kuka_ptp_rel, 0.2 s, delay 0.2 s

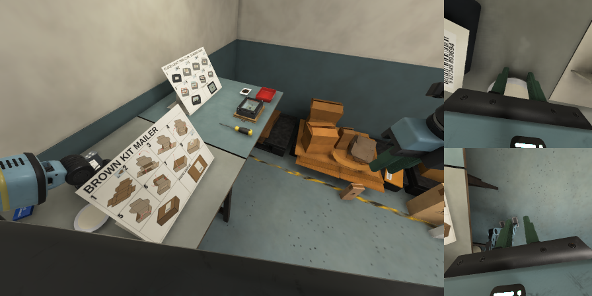R joints 92 66 -56 128 92 -106 59, 379 -304 1137, 18 1 -98, 1 -100 -1, 24. L joints 76 78 -97 103 71 -60 12, 353 486 815, 2 7 -100, -33 -94 -7, 38. Torso joints 495. Base. Head 8 47. Camera 124 11 1419, 68 9 -73, 13 -99 0

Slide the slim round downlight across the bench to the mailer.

R: PTP_REL {A1 0.03, A2 0.11, A3 0.07, A4 0.21, A5 0.10, A6 0.00, A7 0.12}
L: PTP_REL {A1 -0.01, A2 0.15, A3 -0.01, A4 0.20, A5 -0.08, A6 0.05, A7 0.07}
SET_base({forward -7.7, left 3.4, turn_left -0.10})
